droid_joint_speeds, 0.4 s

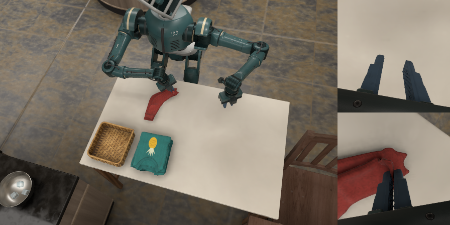R joints 76 11 -84 107 87 -83 54, 307 80 42, -18 23 -96, -62 72 29, 4. L joints 99 81 -86 104 -85 102 -121, 395 432 152, 0 0 -100, -57 82 0, 30. Torso joints 308. Base. Camera 1118 411 1407, -42 -20 -88, -28 96 -8

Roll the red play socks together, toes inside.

[-0.25, 0.32, 0.20, -0.08, 0.36, 0.25, -0.52, 0.96, 0.00, 0.00, 0.00, 0.00, 0.00, -0.01, 0.00, 0.73, 0.002, 0.000, 0.000, 0.000]
